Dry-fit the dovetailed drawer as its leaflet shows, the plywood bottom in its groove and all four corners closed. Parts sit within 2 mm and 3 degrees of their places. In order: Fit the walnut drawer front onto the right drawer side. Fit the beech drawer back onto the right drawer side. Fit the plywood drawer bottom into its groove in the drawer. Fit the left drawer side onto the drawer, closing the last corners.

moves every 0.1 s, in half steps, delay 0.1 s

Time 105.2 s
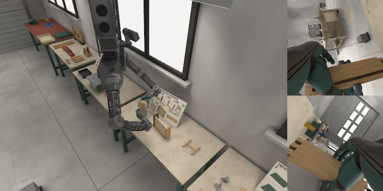C540 R493815573529500596404499529054t515513625i523581625m507582625r490543556e443757483 L491805576476551418596501472050t515498624i515409626m506456574r490460566e487778686

L508484523
R500498502501508506500 L508482527
R498498502503516512500 L505482533e503492532
R498498502506526519500 L489488535496496500500e488500547
R504500500512534521500 L470500537490488499500e464510563
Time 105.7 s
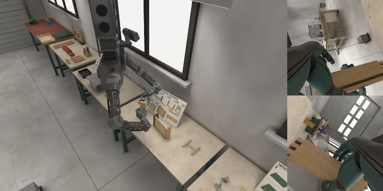C540 R493815573536501593407494536054t515513625i523581625m507582625r490543556e441757483 L493801583476551417596500473050t515498624i515409626m506456574r490460566e487777691

R510500499516540528500 L438510539482480498500
R514502499517540530500 L415510534480478498500
R520502498517540534500 L405492509486484499500
R525502494517538538500e482502500 L416472478
R531500489514536541500 L455454448508510501500
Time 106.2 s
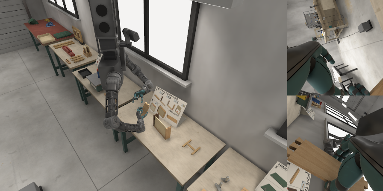C540 R497815572565503576429465562054t515513625i523581625m507582625r490543556e434757483 L476800589490541409599496487050t515498624i515409626m506456574r490460566e471782709

R533500487512534541500 L494452435518522502500
R537500487510532543500 L517464441518524502500
R537502487508528547500t499512499i500494500 L518484459514518501500
R539502488506528549500 L508498481
R541500486504528549500 L505500492504502500500
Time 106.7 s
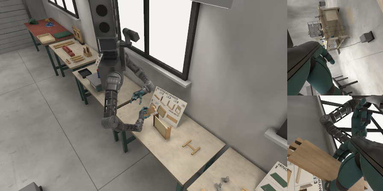C540 R507817568578525557468438572054t515513625i524581625m507582625r490543556e431755481 L474793577476551417596500472050t515498624i515409626m506456574r490460566e482781692

R543500486502526548500
R543500486500526548500
R546500484498526548500
R546502484496524548500
R546502484496524548500
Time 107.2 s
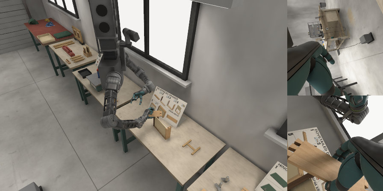C540 R518818563571558539514434574054t514513625i524581625m507582625r490543556e430750479 L474793576476551418596500472050t515498624i515409626m506456574r490460566e484780691

R548502484493524550500
R546504484491524549500
R548504484490524547500t502512499m499494499
R547504486488524547500
R545506486485526549500
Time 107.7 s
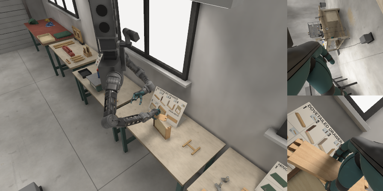C540 R529820559546586522554453570054t515512625i524581625m506582625r490543556e431751479 L474793576476551418596500472050t515498624i515409626m506456574r490460566e484780691

R546508484485526549500
R544510482486526547500
R538510483484524541500
R529512489487522535500
R519514494489518527500
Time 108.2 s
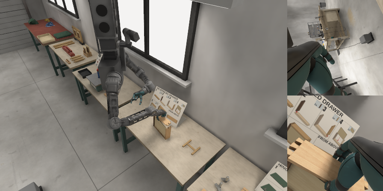C540 R538823555511599504580488559054t515512625i524581625m506581625r490543556e436768490 L474793576476551418596500472050t515498624i515409626m506456574r490460566e484780691

R512510495494514520500
hold
hold
R498502500
hold
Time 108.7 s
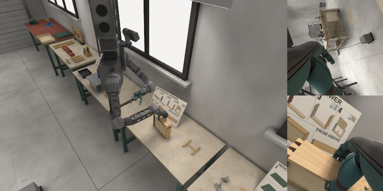C540 R540825554500600501585500552054t515512625i524581625m506581625r490543556e442772494 L474793576476551418596500472050t515498624i515409626m506456574r490460566e484780691

hold
hold
R502506500498504500500
R502512502496506500500t500512498m500495499
R500514502496504500500
R500510500
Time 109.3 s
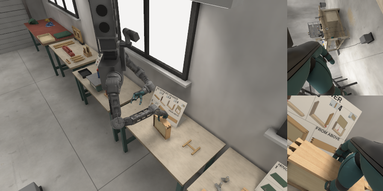C540 R540827554500600499586501550054t515513624i524581625m506582625r490543556e442773495 L474793576476551418596500472050t515498624i515409626m506456574r490460566e484780691

hold
hold
hold
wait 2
R500500500500502498500
R500502500502502496500
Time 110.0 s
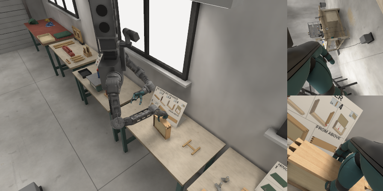C540 R540828554500600498587501550054t515513624i524581625m506582625r490543556e442773496 L474793576476551418596500472050t515498624i515409626m506456574r490460566e484780691

R498506500502502496500
R500506500
R500506500
R500504500
R500508500
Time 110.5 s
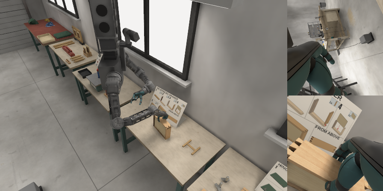C540 R540829554502600499587498549054t515513624i524581625m506582625r490543556e440774496 L474793576476551418596500472050t515498624i515409626m506456574r490460566e484780691

R500510500
R500512500
R500512500
R500512500
hold
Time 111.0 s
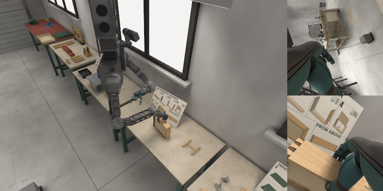C540 R540832554502600499587498549054t515513624i524581625m506582625r490543556e440775497 L474793576476551418596500472050t515498624i515409626m506456574r490460566e484780691

hold
Rt500510499i499495499m500495499
Rt500504500i500498500m500498500
Rt500499500i500501500m500501500
R500502500t500497500i500503500m500503500
Rt500495500i500505500m500505500
Rt500490500i500510500m500509500r500499504
R500500500t500492500i500507500m500507500r500498506
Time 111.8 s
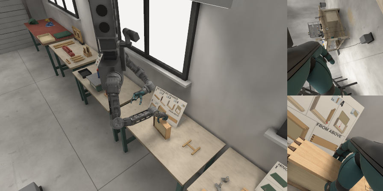C540 R540832554502600499587498549062t515509624i524585625m506586626r490543556e440775497 L474793576476551418596500472050t515498624i515409626m506456574r490460566e484780691

Rt500496500m500504500r500497507
Rr500499505
Rr500500504
Rr500500503
hold
